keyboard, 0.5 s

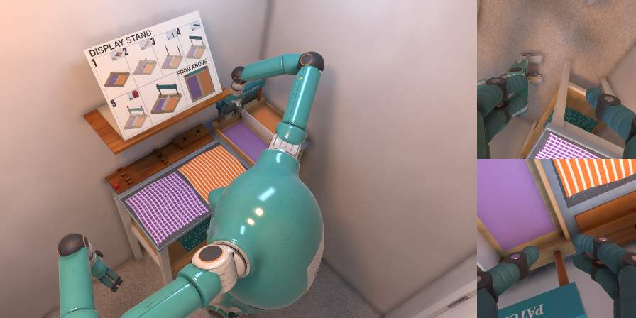R 49 1108 1159, -14 99 5, -92 -11 -39, 34, tips 0 -27 146, 12 25 147, -12 25 146. L -324 1122 397, 15 99 -1, -89 14 43, 60, tips 0 39 146, 12 -38 146, -12 -38 146. Base. Camera 1270, 7 77 63, 100 -8 0

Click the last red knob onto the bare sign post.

R> a30 f46 s6 i15 q8 j10
